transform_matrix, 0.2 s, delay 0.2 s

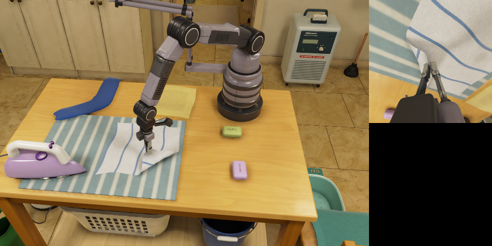R 358 -351 62, -3 -2 -100, -74 -67 4, 2. Camera 1193 -132 985, -73 -7 -68, -9 100 0
matrix: 0.673 -0.739 -0.028 0.358 -0.739 -0.673 -0.024 -0.351 -0.001 0.037 -0.999 0.062; gripper: 0.002

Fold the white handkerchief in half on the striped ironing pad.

matrix: 0.634 -0.771 -0.057 0.308 -0.773 -0.630 -0.070 -0.397 0.018 0.089 -0.996 0.058; gripper: 0.005
